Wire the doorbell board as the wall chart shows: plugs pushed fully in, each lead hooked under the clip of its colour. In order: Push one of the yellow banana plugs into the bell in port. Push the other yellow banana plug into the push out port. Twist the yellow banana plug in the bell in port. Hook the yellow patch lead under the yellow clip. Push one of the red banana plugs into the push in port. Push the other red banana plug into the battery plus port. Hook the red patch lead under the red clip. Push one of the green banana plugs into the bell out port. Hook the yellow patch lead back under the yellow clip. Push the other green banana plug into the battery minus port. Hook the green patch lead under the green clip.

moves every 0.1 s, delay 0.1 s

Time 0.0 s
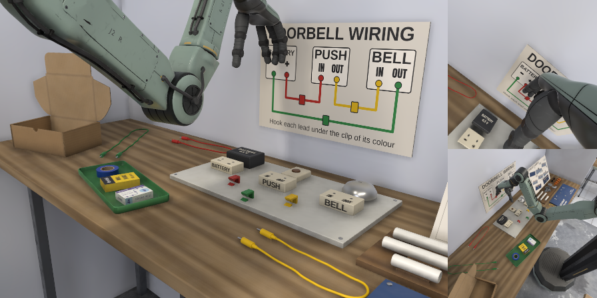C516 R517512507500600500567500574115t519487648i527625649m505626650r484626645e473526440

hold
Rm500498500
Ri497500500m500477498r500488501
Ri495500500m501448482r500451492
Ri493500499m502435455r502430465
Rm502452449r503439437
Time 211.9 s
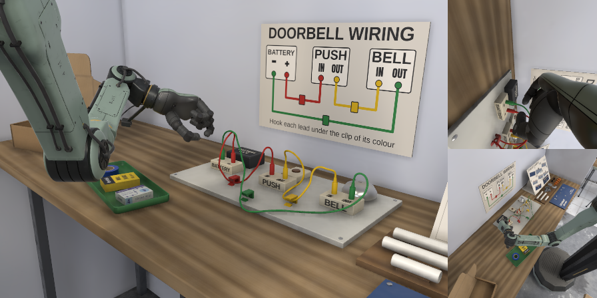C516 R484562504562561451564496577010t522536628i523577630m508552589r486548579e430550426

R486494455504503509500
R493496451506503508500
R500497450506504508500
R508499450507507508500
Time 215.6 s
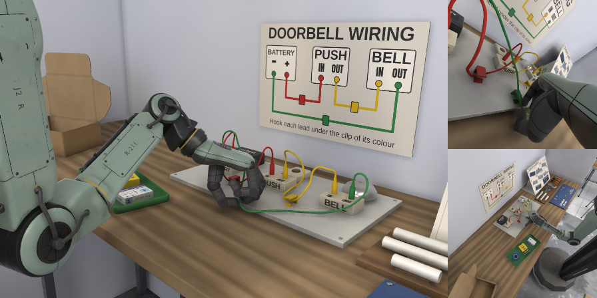C516 R508585446521597487598479504001t522542629i524571631m508552589r486549580e429563375

Rt500504500i500495500
Rt500504499i500495500
Rt500504499i501495500
Rt500505499i501495499
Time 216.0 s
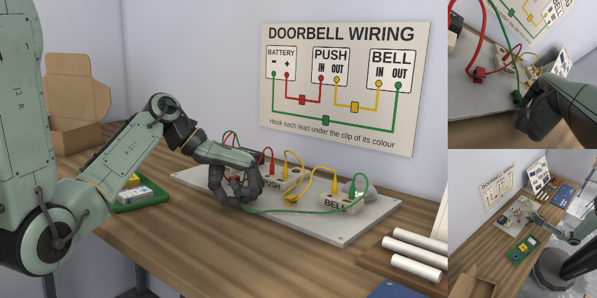C516 R508585446521597488598479504000t522545629i525565631m508552589r486549580e429563375

Ri501495499
Rt500501499i500499500
Rt500503497i500496498m500500499r500500499
Rt500506496i501494497m500500496r500500496
Rt501508496i502492496
Ri501493497m500500496r500500496
Rm500500496r500500497
Rm500500496r500500497
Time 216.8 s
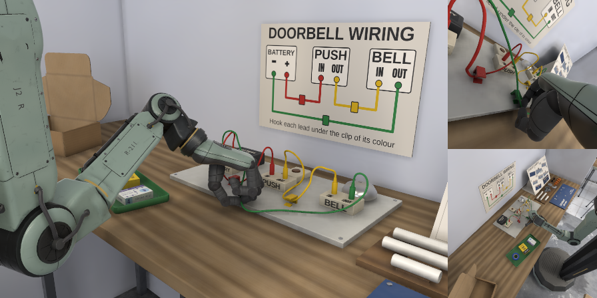C516 R508585446521597488598479504000t523546629i526564630m508552585r486549576e429563375

Rm500500496r500501497
Rm500500496r500501497
R499500500m500500496r500501497
R497493498501496502500m500500497r500501497
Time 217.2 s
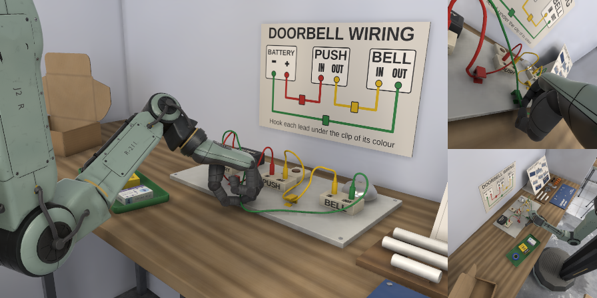C516 R508585446521597488598479504000t523547629i525564630m508552580r486549572e429563375

R496487497503492504500m500501497r500501497
R496488499504488506500r500501498
R496493504503484507500r500501498
R496494507503483506500r500501499
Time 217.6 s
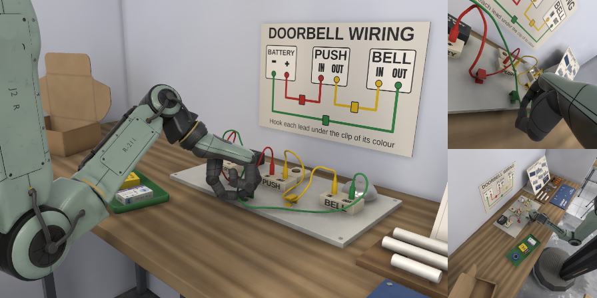C516 R506581446515599494597486518000t523546629i525564630m508553576r486551568e428563372

R496495508504482506500m500501500
R497499508503481507500
R498502509502481508500
R498502511503480508500
